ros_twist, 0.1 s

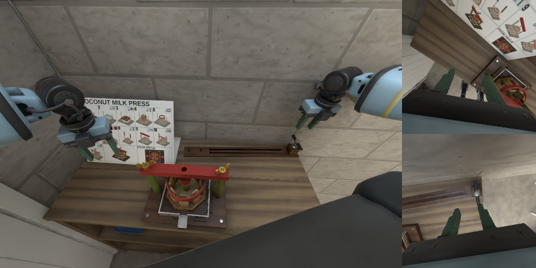R 475 -557 200, 12 -3 -99, -24 -97 0, 40. L 521 195 229, 0 0 -100, 8 -100 0, 64. Base. Head -16 45. Camera 145 -22 617, 68 -19 -71, -27 -96 0

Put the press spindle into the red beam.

right_twist: {linear: {x: 0.017, y: -0.087, z: -0.219}, angular: {x: 0.01, y: -0.05, z: -0.10}}
right_gripper: {position: 0.040}
left_twist: {linear: {x: 0.000, y: 0.000, z: 0.000}, angular: {x: 0.00, y: 0.00, z: 0.00}}
left_gripper: {position: 0.064}
cmd_vel: {linear: {x: 0.000, y: 0.000}, angular: {z: 0.00}}
head: {pan: 0.00, tilt: 0.00}
